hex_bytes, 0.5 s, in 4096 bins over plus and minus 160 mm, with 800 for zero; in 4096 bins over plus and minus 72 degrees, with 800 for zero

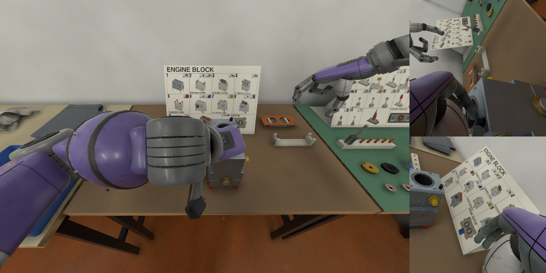R 317 222 347, 0 100 0, -71 0 71, 71, tips 15 4 124, 24 89 125, 6 89 125, -10 40 66. L 38 290 235, -17 82 55, -94 4 -34, 4, tips 17 -33 106, 18 -60 108, 6 -43 74, -10 -40 66. Base. Head 0 45. Camera 1265, 0 71 71, 100 0 0

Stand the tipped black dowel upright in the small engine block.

8008008008008008004358008008008008008008008008008008008007EF7FF7DC800800800FF37F87EF7F57FD8317F3800800800800800800800800800800800
